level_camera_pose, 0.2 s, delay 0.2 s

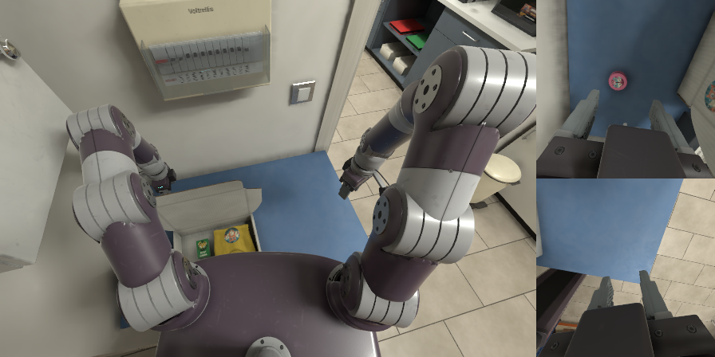R 253 627 348, 0 100 0, 80 0 60, 40. L -376 782 432, 0 100 0, 26 0 -97, 75. Base. Head 0 58. Camera 915, 0 85 53, 100 0 0
R563657337500600500580500560040 L406695358500600500526500403075 B500500500 E500500

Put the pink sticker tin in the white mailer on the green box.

L403706360500600500526500403072
